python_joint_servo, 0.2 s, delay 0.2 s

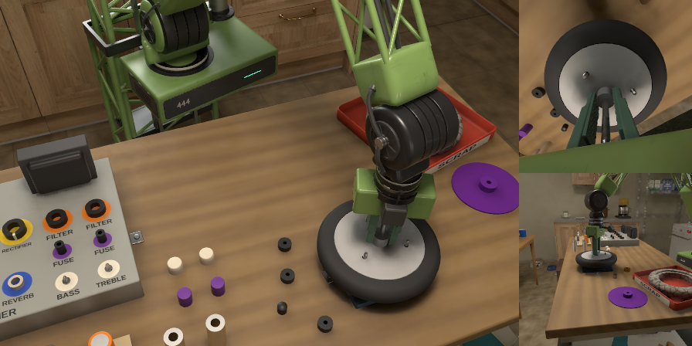R joints 4 34 107 0 39 38, 805 -46 66, 0 0 -100, 67 75 0, 24. Torso joints 568. Base. Camera 1106 -507 769, -55 40 -73, 58 81 0
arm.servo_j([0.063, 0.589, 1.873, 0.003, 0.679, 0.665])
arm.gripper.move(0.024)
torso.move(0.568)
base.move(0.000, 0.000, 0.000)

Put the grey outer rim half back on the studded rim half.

arm.servo_j([0.063, 0.593, 1.877, 0.002, 0.671, 0.637])
arm.gripper.move(0.000)
